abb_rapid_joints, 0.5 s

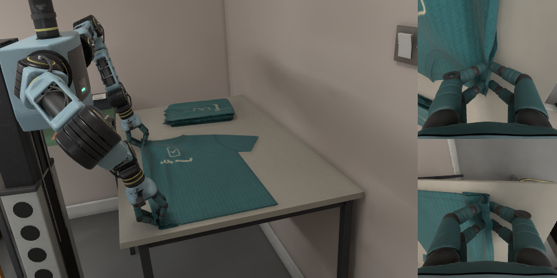R joints 69 60 -127 135 -161 63 94, 285 -194 23, 29 3 -96, -95 -10 -30, 0, tips 19 -10 129, 19 6 128, -19 8 129, -19 -9 129. L joints 9 105 -80 132 3 -30 96, 220 398 25, 30 3 -95, -95 -10 -30, 1, tips 19 9 128, 19 -7 128, -19 -9 129, -19 8 129. Torso joints 754. Base. Camera 374 -1155 643, 8 92 -38, 99 -12 -9
T_ROB_R: MoveAbsJ [69.0,60.5,-127.5,135.1,-161.2,63.2,94.2], vmax, fine, tool0;
T_ROB_R: g_MoveTo 0.4;
T_ROB_R: Set_thumb [18.6,-10.5,128.9];
T_ROB_R: Set_index [18.6,6.2,127.9];
T_ROB_R: Set_middle [-18.6,8.0,128.5];
T_ROB_R: Set_ring [-18.6,-8.9,128.9];
T_ROB_L: MoveAbsJ [9.4,104.6,-80.5,132.4,2.7,-29.8,95.7], vmax, fine, tool0;
T_ROB_L: g_MoveTo 0.7;
T_ROB_L: Set_thumb [19.1,9.4,127.9];
T_ROB_L: Set_index [18.6,-7.5,128.3];
T_ROB_L: Set_middle [-18.6,-8.9,128.9];
T_ROB_L: Set_ring [-18.6,8.4,128.6];
Set_torso [753.9];
Set_base [0.0,0.0,0.0];

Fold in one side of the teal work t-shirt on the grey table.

T_ROB_R: MoveAbsJ [68.6,61.4,-127.9,136.5,-162.4,64.0,94.4], vmax, fine, tool0;
T_ROB_R: g_MoveTo 21.0;
T_ROB_R: Set_thumb [18.6,-20.2,131.0];
T_ROB_R: Set_index [18.6,20.4,130.9];
T_ROB_R: Set_middle [-18.6,20.3,130.6];
T_ROB_R: Set_ring [-18.6,-20.1,131.0];
T_ROB_L: MoveAbsJ [9.8,105.6,-82.2,133.4,0.0,-29.8,97.8], vmax, fine, tool0;
T_ROB_L: g_MoveTo 20.9;
T_ROB_L: Set_thumb [18.9,20.7,131.2];
T_ROB_L: Set_index [18.6,-20.3,131.0];
T_ROB_L: Set_middle [-18.6,-20.0,131.4];
T_ROB_L: Set_ring [-18.6,20.1,131.1];
